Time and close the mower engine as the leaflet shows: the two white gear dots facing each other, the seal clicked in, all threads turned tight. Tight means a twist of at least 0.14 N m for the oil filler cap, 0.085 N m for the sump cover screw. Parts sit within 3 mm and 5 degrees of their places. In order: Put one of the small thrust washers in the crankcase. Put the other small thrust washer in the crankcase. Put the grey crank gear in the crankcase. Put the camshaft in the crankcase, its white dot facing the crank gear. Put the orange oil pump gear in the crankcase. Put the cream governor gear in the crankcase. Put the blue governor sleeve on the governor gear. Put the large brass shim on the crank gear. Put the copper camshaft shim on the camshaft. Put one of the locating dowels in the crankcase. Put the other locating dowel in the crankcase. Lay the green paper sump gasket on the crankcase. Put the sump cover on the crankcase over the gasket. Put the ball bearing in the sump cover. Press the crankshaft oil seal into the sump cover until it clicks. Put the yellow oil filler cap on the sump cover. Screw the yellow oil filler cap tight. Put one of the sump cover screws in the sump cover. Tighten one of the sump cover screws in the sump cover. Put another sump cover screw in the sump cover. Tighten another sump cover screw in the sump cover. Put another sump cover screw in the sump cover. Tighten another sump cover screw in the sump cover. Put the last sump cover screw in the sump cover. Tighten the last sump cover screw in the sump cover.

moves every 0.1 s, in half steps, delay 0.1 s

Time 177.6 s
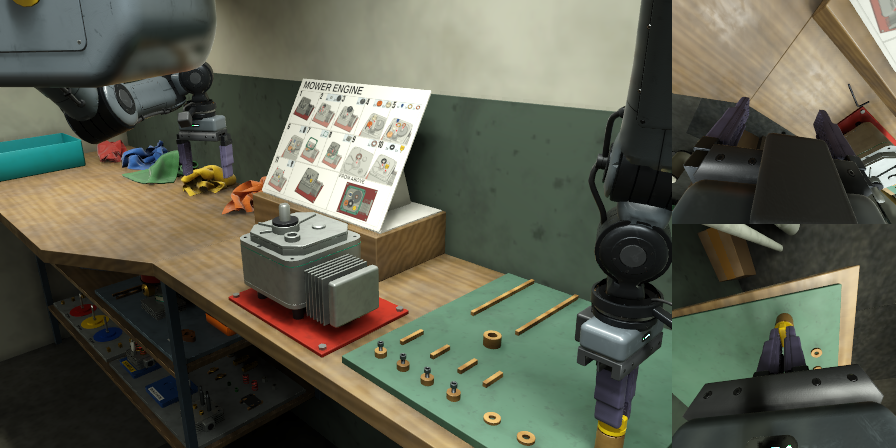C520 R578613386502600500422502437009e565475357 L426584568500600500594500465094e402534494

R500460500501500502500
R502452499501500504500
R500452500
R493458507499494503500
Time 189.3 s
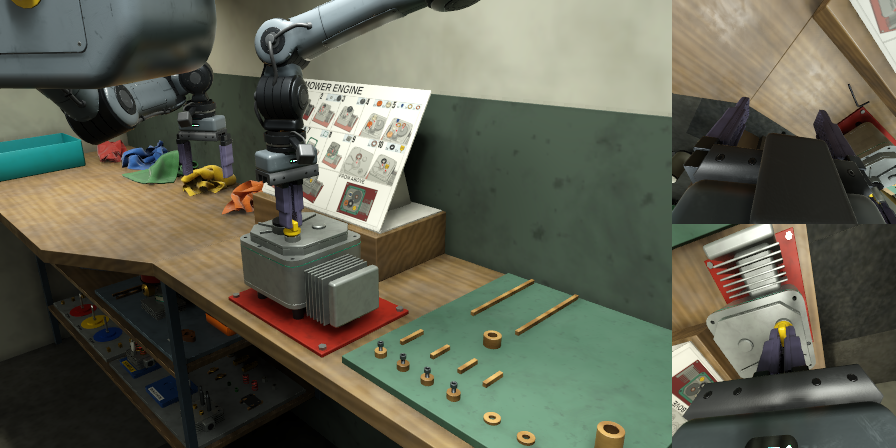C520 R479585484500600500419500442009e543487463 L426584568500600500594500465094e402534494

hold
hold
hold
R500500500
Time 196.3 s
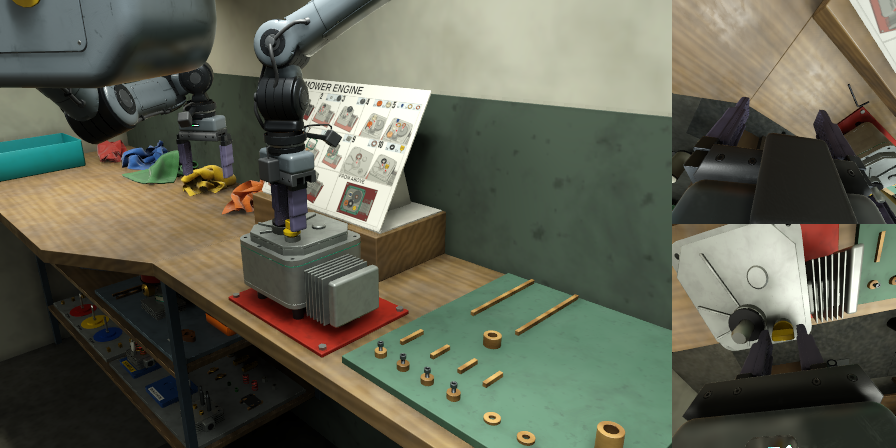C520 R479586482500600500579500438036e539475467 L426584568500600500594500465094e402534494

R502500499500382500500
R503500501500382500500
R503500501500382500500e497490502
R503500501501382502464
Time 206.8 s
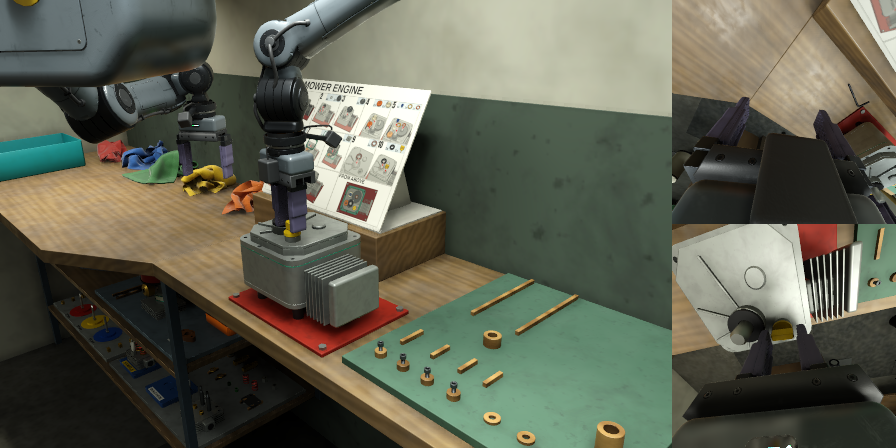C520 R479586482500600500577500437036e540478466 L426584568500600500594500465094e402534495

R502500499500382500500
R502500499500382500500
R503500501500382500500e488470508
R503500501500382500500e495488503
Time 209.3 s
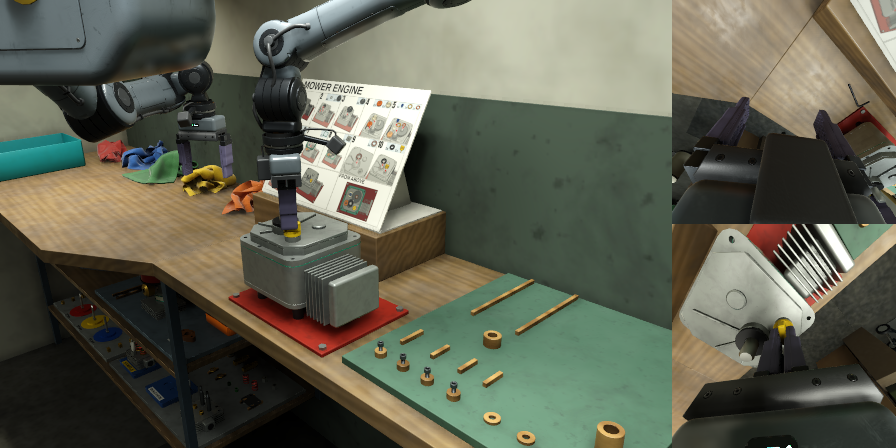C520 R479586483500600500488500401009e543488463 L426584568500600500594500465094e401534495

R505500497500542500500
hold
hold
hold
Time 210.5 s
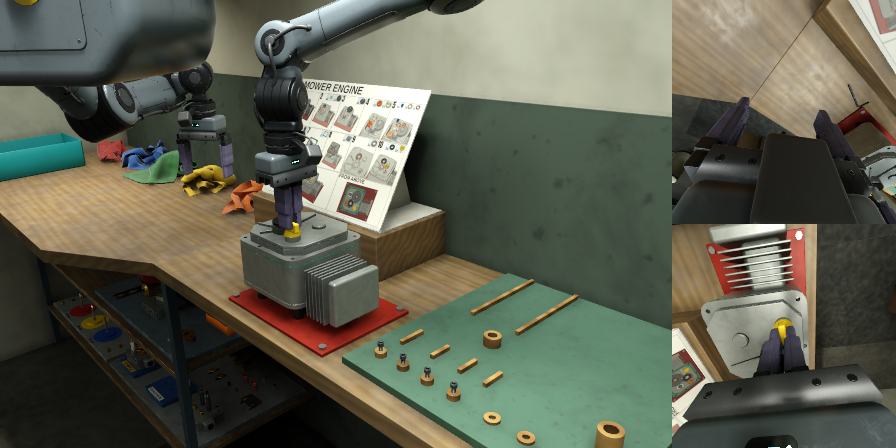C520 R479586484500600501426500433009e543487463 L426584568500600500594500465094e401534495

R506512491500514500500
R505512489500514500500
R505512489500510500500
R505512489498506501500
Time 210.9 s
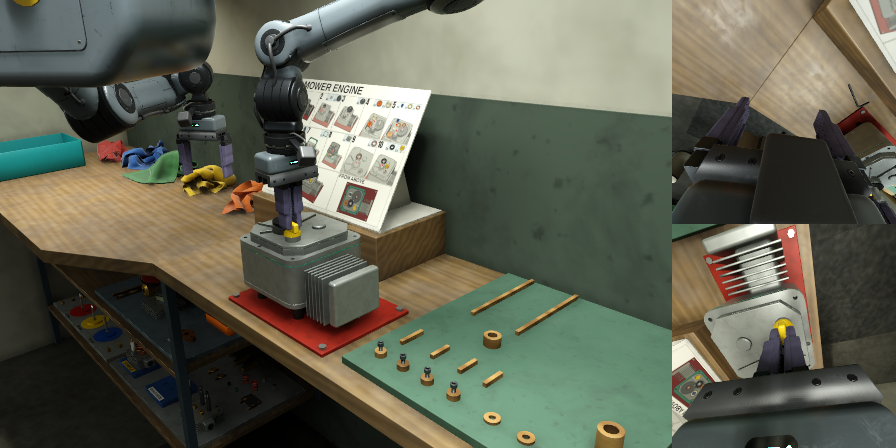C520 R479586484500600501420501440009e543488463 L426584568500600500594500465094e402534495

R505512489498504501500
R505512489500504500500
R505512489499506498500
R505512489497506499500
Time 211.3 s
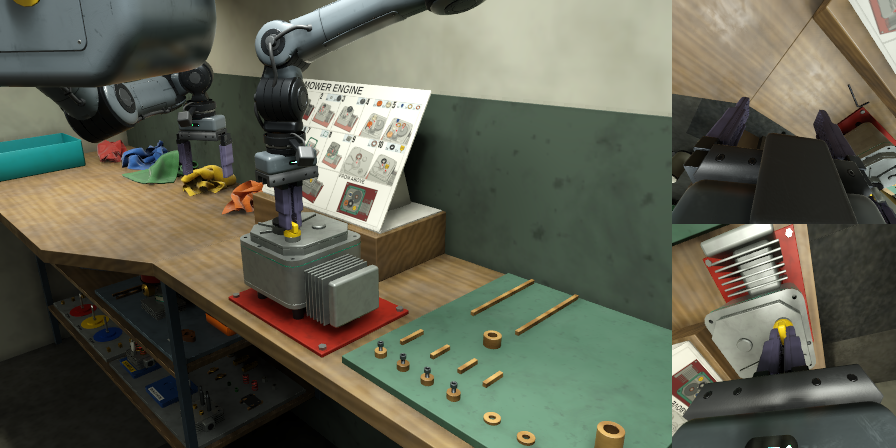C520 R479586484500600501418501442009e543488463 L426584568500600500594500465094e402534495

R505512489497508499500
R501500497500500500500
hold
hold
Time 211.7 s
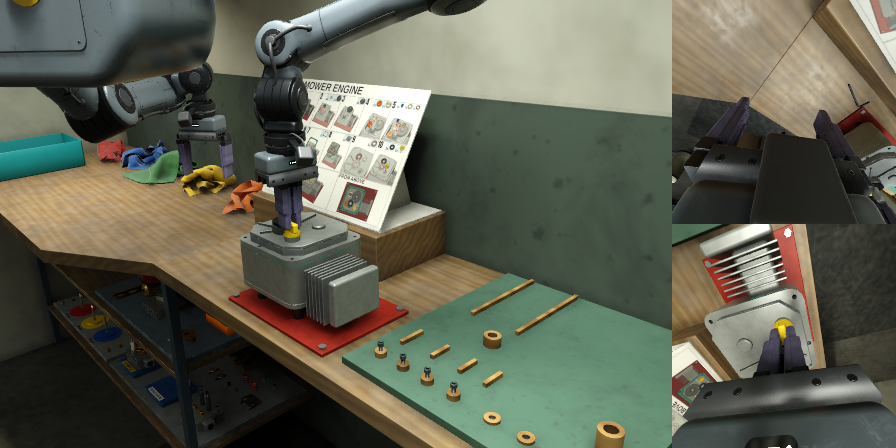C520 R479586484500600501418500442009e543488463 L426584568500600500594500465094e402534494

hold
hold
R501500497500500500513
hold
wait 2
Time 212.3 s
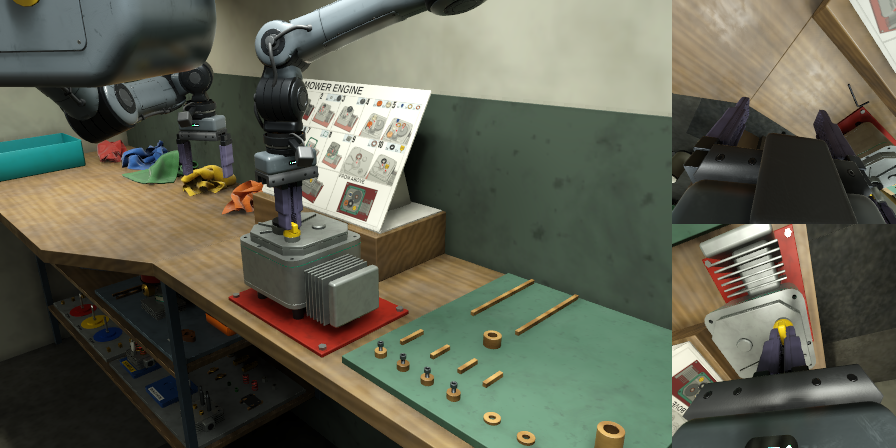C520 R479586484500600501418500442017e543488463 L426584568500600500594500465094e402534495

hold
hold
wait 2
R500482500e497474507
R503464498497500499500e497454509
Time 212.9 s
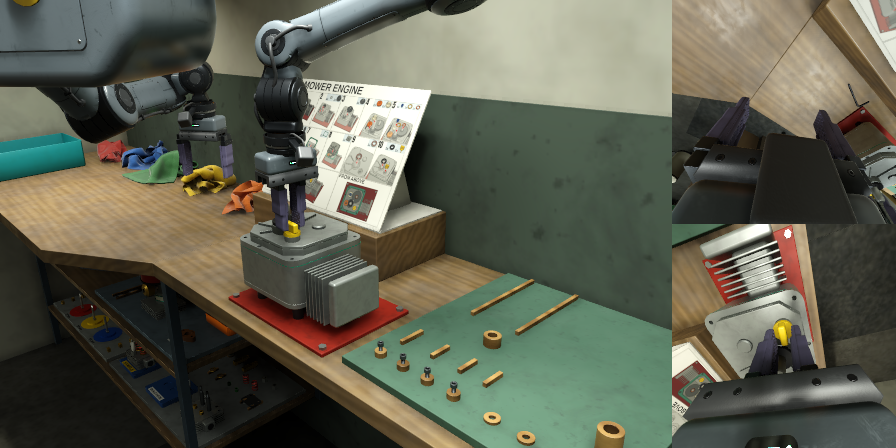C520 R479586483500600501418500442022e543486463 L426584568500600500594500465094e402534494

R514472486e508466497
R527492468497502499500e527488479
R545510446500506500500e544504458
R561520433500508500500e559508441
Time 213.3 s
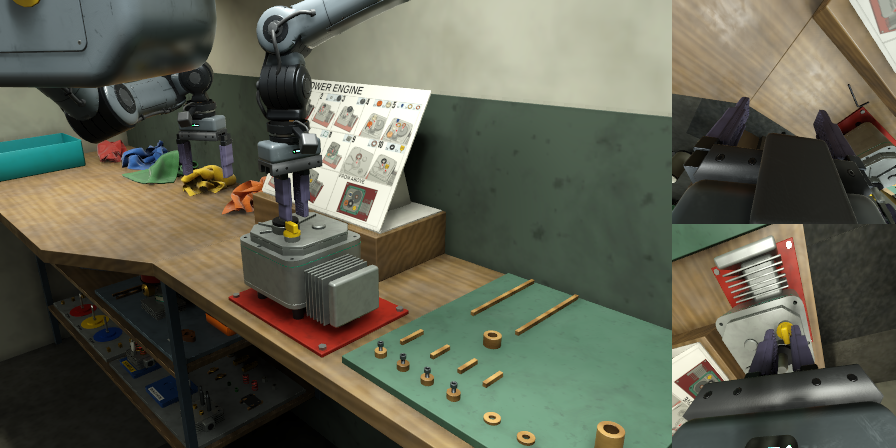C520 R483581479500600500418500443022e549482459 L426584568500600500594500465094e402534495

R567528421500508500500
R571530416500508500500e567524409
R573530415500508500500e565522396
R572534418500508500500
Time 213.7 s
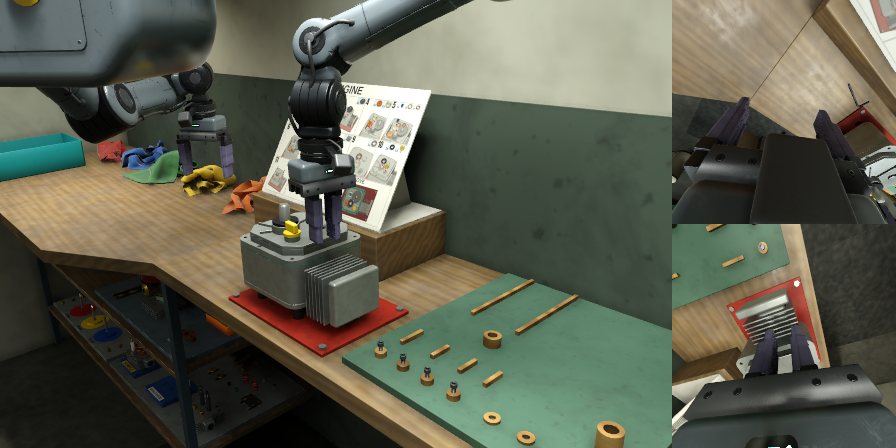C520 R498587461500600500414500449022e563486439 L426584568500600500594500465094e402534495

R566550427500506500500
R554568437500506500500
R534586461
R515594483
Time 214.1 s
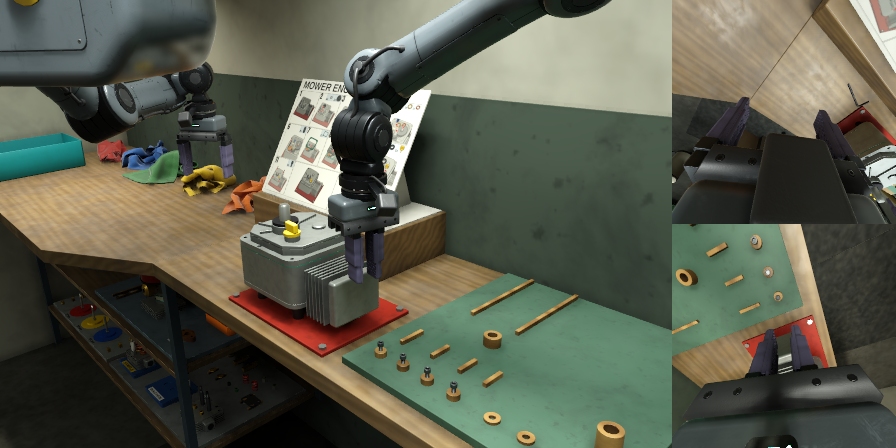C520 R512600446500600500412500453022e570492421 L426584568500600500594500465094e402534495

R503578498
R502556499
R502530499
hold
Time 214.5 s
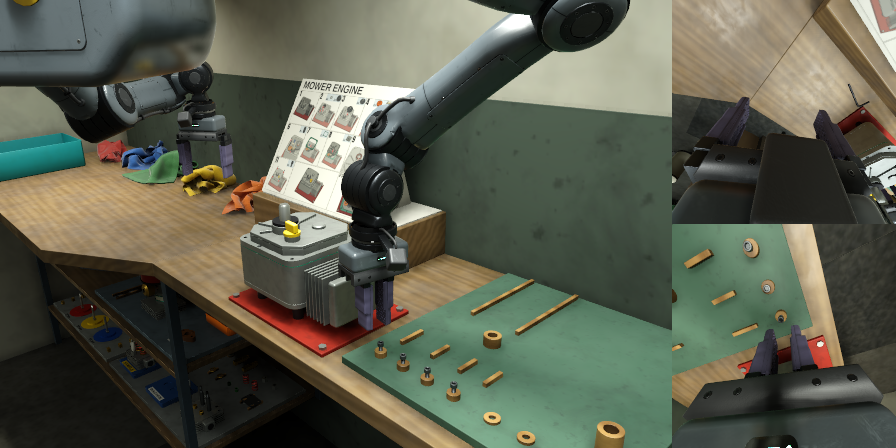C520 R513615445500600500412500453022e568499421 L426584568500600500594500465094e402534495

hold
hold
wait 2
R498498501
hold
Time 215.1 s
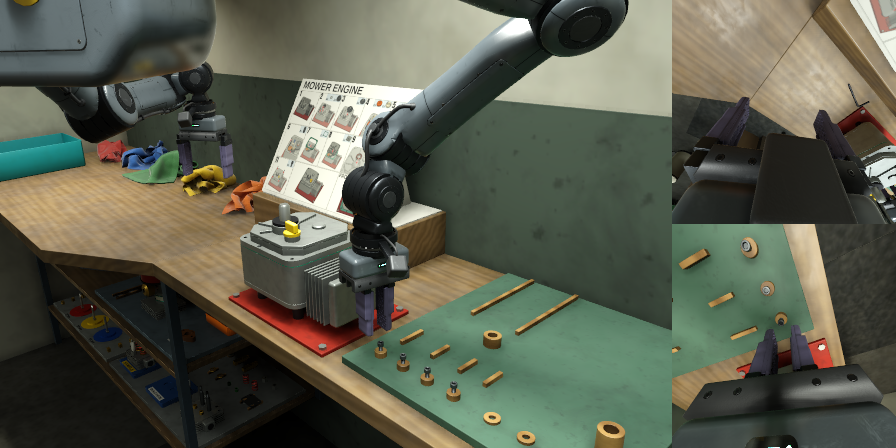C520 R513615445500600500412500453022e568499421 L426584568500600500594500465094e402534495

hold
hold
R503516501500502500500
R507532500
R504528499
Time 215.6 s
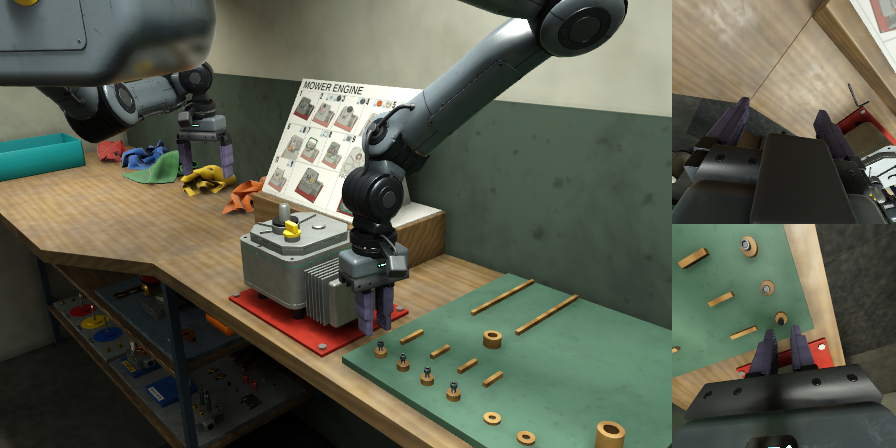C520 R513618445500600500411500454022e567501422 L426584568500600500594500465094e402534495

R502518499
R500508500
hold
hold
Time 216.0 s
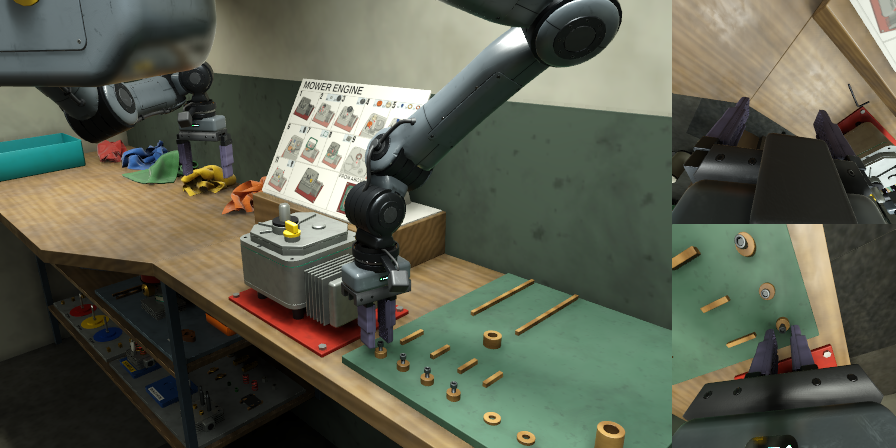C520 R513621445500600500411500454022e567502422 L426584568500600500594500465094e402534495

R500500500500500500484
hold
hold
hold
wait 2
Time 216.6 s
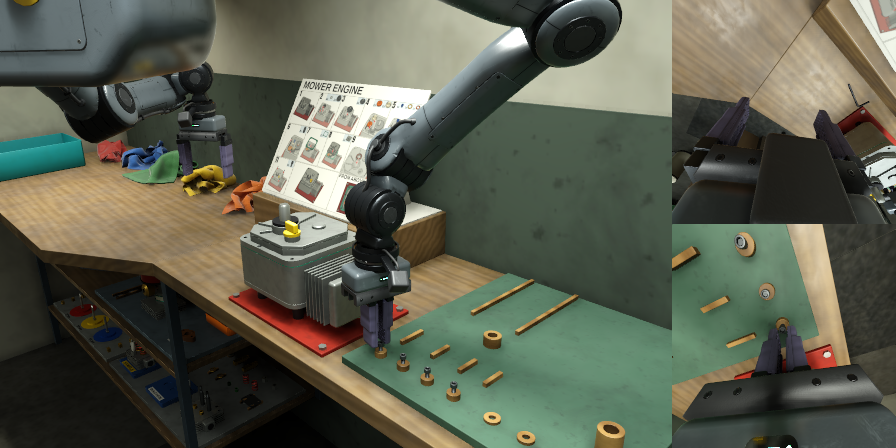C520 R513621445500600500411500454009e567502422 L426584568500600500594500465094e402534495

hold
hold
R500478500
R500454500
R500428500
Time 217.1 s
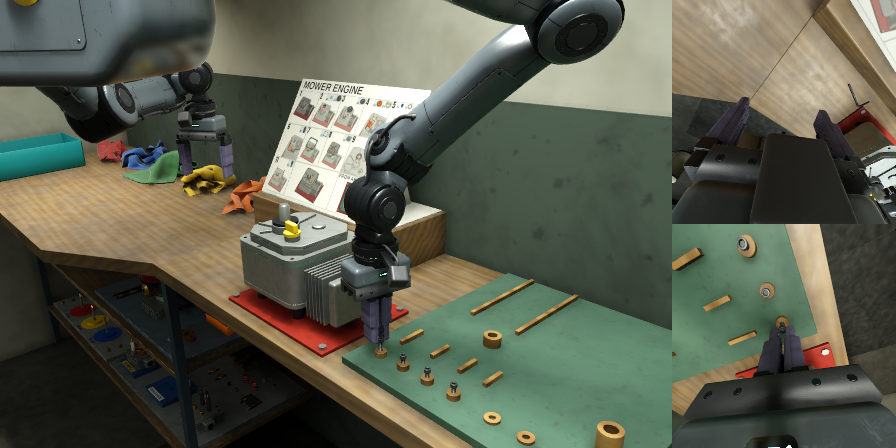C520 R513616445500600500411500454009e568499420 L426584568500600500594500465094e402534495

R499410503e515452490
R494400516498502501500e512448504
R487402535e502454525
R476422564499502498500e487464564
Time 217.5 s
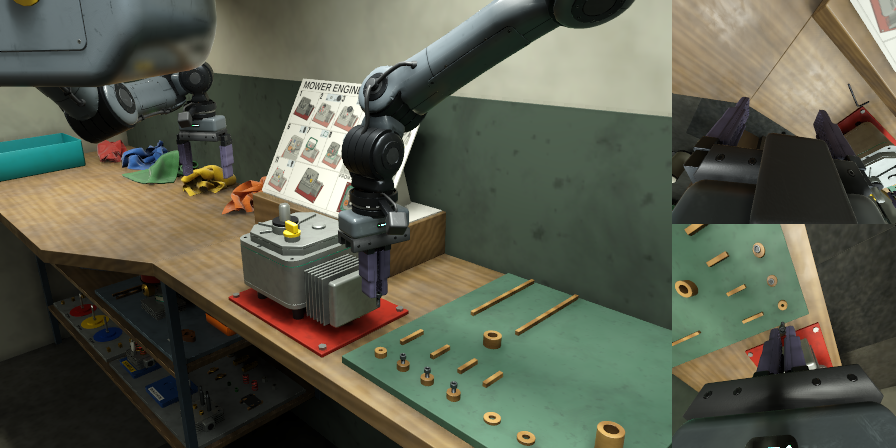C520 R512595449499600500411499455009e571489421 L426584568500600500594500465094e402534494

R465448591499504498500
R458466606498506501500
R457474608500506500500
R460476609500504500500
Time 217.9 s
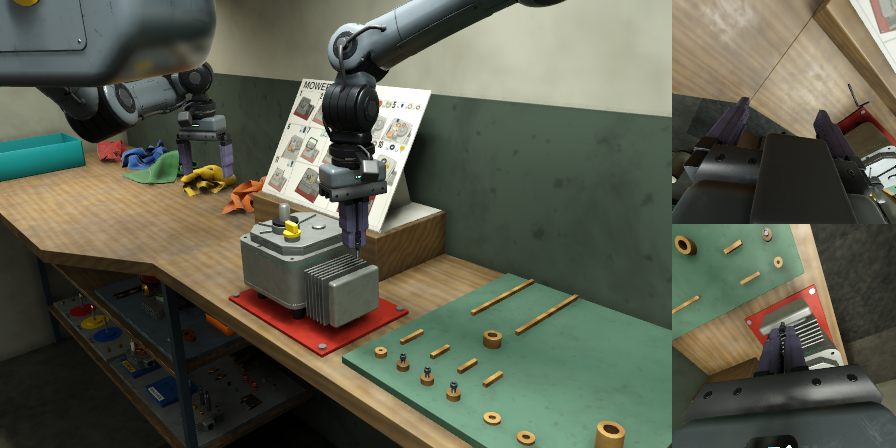C520 R504586470500600500409500458009e563485440 L426584568500600500594500465094e402534495

R460478609500504500500e446484582
R458478610500506500500
R457476608
R457476608500504500500
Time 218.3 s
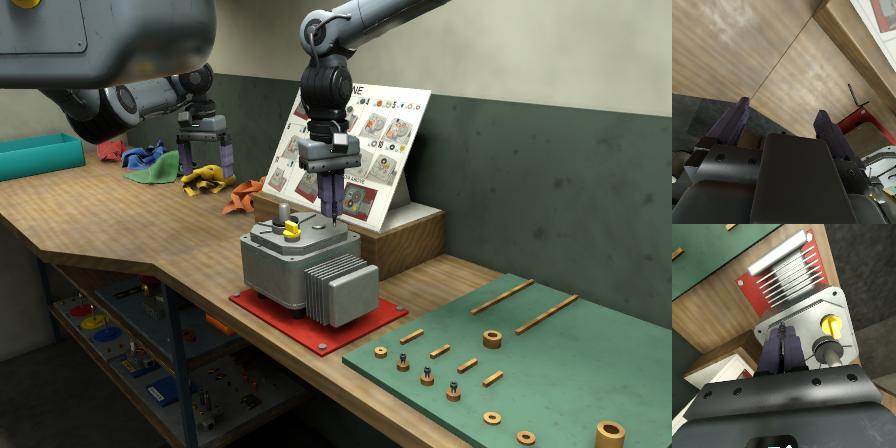C520 R495581494500600499408499461009e550483457 L426584568500600500594500465094e402534494

R459476607500506500500
R459480607502506499500
R461490603502504499500
R469518583500504500500e427506542
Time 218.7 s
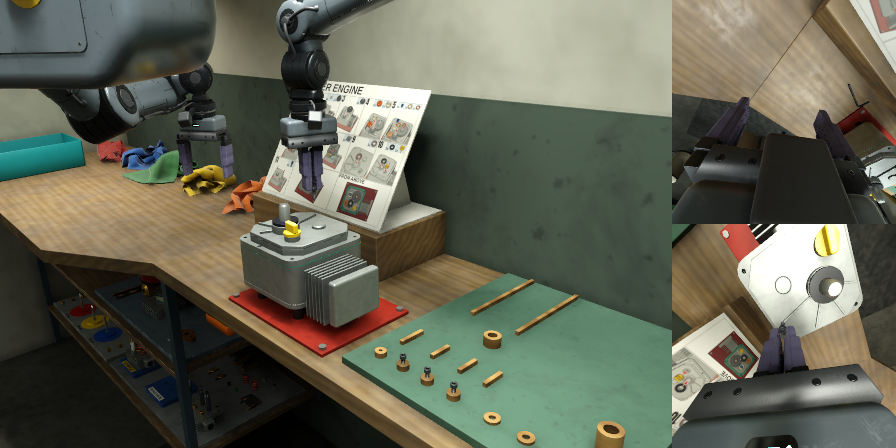C520 R486577518500600499406500465009e533482470 L426584568500600500594500465094e402534494

R477546559
R490558531
R498554511
R503534501
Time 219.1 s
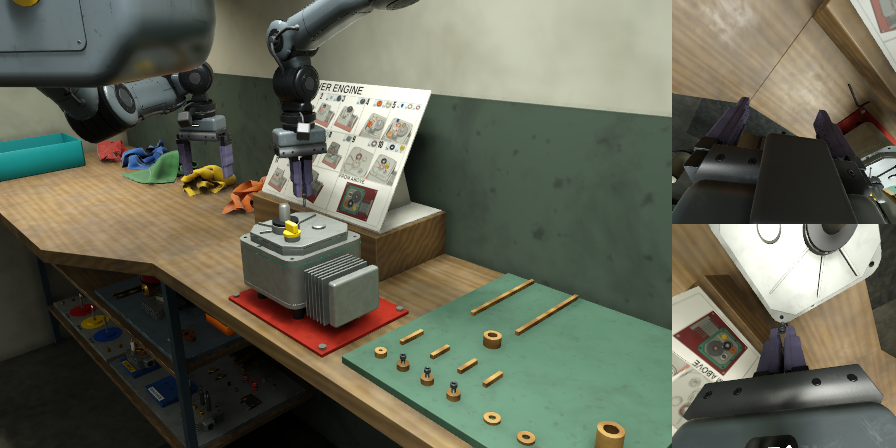C520 R482588526500600499406499466009e523487475 L426584568500600500594500465094e402534495

R502512499
hold
hold
hold
R501508502503500501500
